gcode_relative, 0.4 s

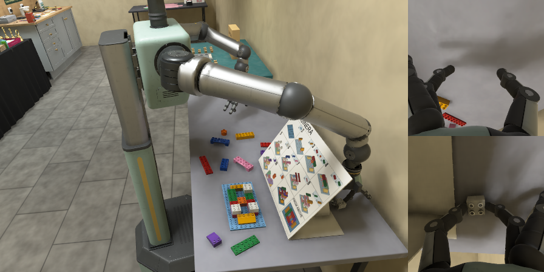R 588 -479 776, 0 0 -100, 100 0 0, 29, tips 0 -24 145, 23 102 129, 0 23 146, -23 101 130. L 475 259 820, 0 1 -100, 92 39 1, 76, tips 0 48 145, 23 -102 129, 0 -46 146, -23 -101 131. Base. Camera -26 -1013 1558, 17 81 -57, 97 -25 -6

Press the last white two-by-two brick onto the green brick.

T1 G91 G1 X0.4 Y-0.4 Z1.5 A0.0 B0.0 C0.0 S10.3
T1 M100 (thumb) 0.0 20.5 -10.5
T1 M100 (index) 0.0 -8.5 6.9
T1 M100 (middle) 0.0 -28.6 -17.7
T1 M100 (ring) 0.0 -7.5 7.0
